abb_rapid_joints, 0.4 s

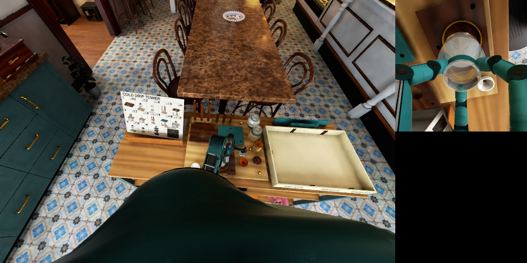R joints 29 1 108 -20 -74 -150, 379 -209 162, 0 0 -100, -50 87 0, 44, tips 0 -29 151, 27 16 152, -26 15 151. Torso joints 826. Base. Head -11 59. Camera 97 -13 925, 51 -10 -85, -19 -98 0
MoveAbsJ [29.3,1.4,107.7,-19.9,-74.4,-149.6], vmax, fine, tool0;
g_MoveTo 43.6;
Set_thumb [0.0,-29.0,151.4];
Set_index [27.0,15.6,151.7];
Set_middle [-26.1,15.1,151.4];
Set_torso [825.8];
Set_base [0.0,0.0,0.0];
Set_head [-10.9,58.6];

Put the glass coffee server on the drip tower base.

MoveAbsJ [31.0,1.0,106.7,-20.3,-72.9,-149.2], vmax, fine, tool0;
g_MoveTo 29.0;
Set_thumb [0.0,-1.9,137.9];
Set_index [-7.5,-4.1,130.3];
Set_middle [7.3,-4.6,131.0];
Set_base [0.1,0.0,0.0];
